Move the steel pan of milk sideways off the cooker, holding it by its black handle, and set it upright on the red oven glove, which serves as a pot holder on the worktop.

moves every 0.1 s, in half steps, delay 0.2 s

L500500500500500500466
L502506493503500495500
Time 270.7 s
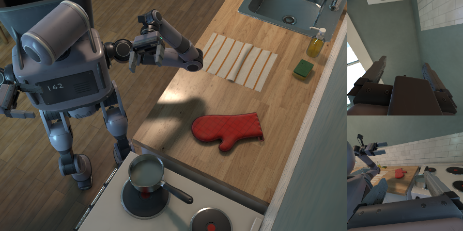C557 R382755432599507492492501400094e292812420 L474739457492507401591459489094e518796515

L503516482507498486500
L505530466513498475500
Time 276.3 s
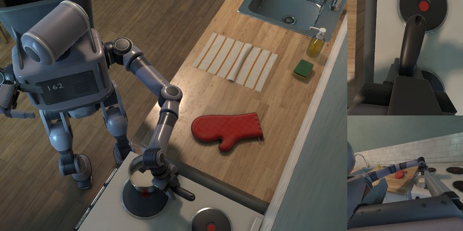C557 R382755432599507492492501400094e292812420 L502833381533593481449500414031e494792462

L503498531512472526500
L502496533512472526500
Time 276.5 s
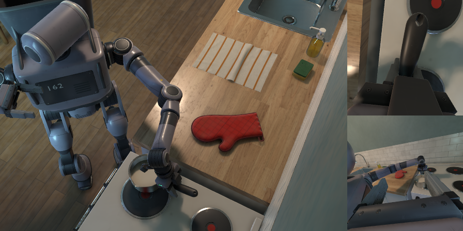C557 R382755432599507492492501400094e292812420 L502833384525596488457500410031e494791462

L501496531511474528500
L501494531509474529500
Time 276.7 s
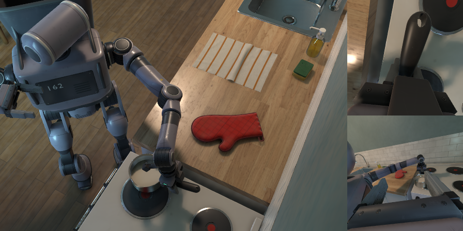C557 R382755432599507492492501400094e292812420 L502833387517598494466500406031e494791462

L498494531506472529500
L496492530505472527500
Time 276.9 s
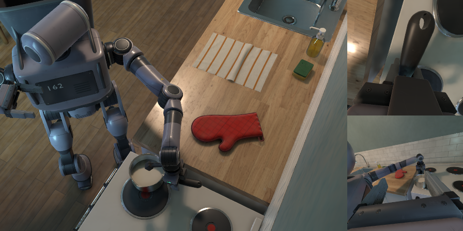C557 R382755432599507492492501400094e292812420 L502833391506600498475500403031e495791463

L494492529505472527500
L494492529504472529500
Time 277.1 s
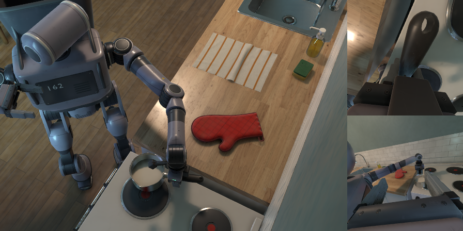C557 R382755432599507492492501400094e292812420 L502832394497600500485499401031e496791464

L491492526502474530500
L491492526501474531500
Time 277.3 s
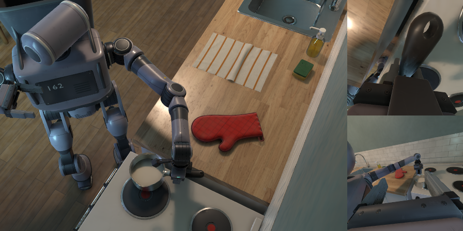C557 R382755432599507492492501400094e292812420 L501832397486599500495500400031e498792466

L490492525499474530500
L490492525498472528500
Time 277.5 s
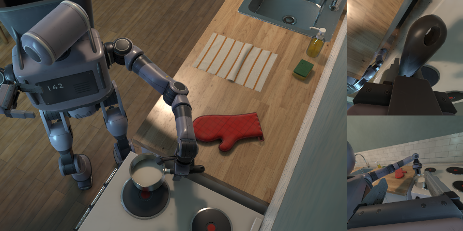C557 R382755432599507492492501400094e292812420 L500831400475597499505500400031e501794469

L488492526495470528500
L488490526494472524500
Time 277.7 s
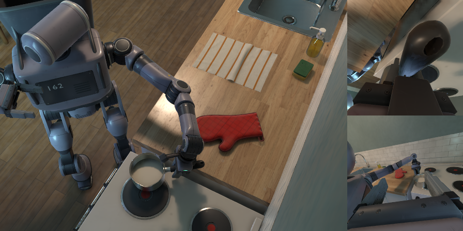C557 R382755432599507492492501400094e292812420 L499831402466594495515500401031e503796473

L488488523496474517500
L490486519496476511500
